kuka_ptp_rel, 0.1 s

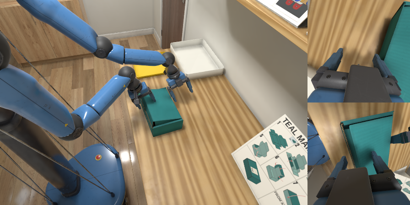R joints -39 6 93 -13 -83 -52, 466 32 107, 35 0 -94, 94 1 35, 76. L joints -10 34 45 20 -58 -84, 679 47 85, 32 -35 -88, -95 -12 -29, 94. Torso joints 796. Base. Camera 323 -628 867, 18 64 -75, 96 -28 -2

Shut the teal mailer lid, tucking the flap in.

R: PTP_REL {A1 0.48, A2 0.54, A3 -1.14, A4 1.03, A5 -0.59, A6 -0.45}
R: GRIP(76.0)
L: PTP_REL {A1 -0.01, A2 -0.03, A3 0.07, A4 -0.02, A5 -0.03, A6 0.02}
